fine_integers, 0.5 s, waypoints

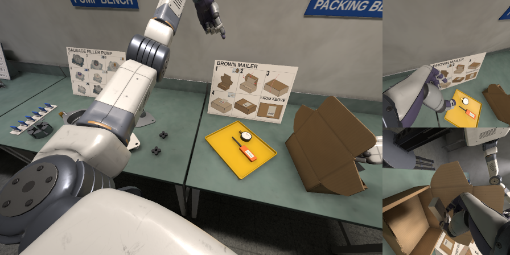R 625 -254 161, 40 43 -81, -73 68 0, 12, tips 15 29 124, 15 67 125, 6 45 63, -10 43 56, -22 42 51. L 715 294 425, -13 -69 -72, -86 -28 42, 32, tips 15 -14 125, 15 -80 125, 6 -43 74, -10 -40 66, -21 -39 60. Base. Head 34 47. Camera 116 44 579, 56 37 -74, 55 -83 0
62529,-25436,16128,-10200,23367,3243,1173,1481,2912,12353,1521,6699,12490,649,4471,6266,-1000,4304,5581,-2172,4191,5057,71495,29397,42500,20422,-12542,3539,3242,1526,-1400,12455,1497,-7952,12540,615,-4332,7418,-965,-4015,6637,-2067,-3918,5961,0,0,0,5856,8280

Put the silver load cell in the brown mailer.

61868,-23583,8276,-11246,23985,4343,0,1988,6819,10450,2304,2615,10296,650,4473,6258,-1013,4331,5569,-2133,4192,5050,71489,29424,42497,20416,-12541,3543,3211,1542,-1408,12455,1543,-7952,12534,684,-4335,7434,-973,-3998,6682,-2037,-3920,5965,1,-4,2,5856,8280
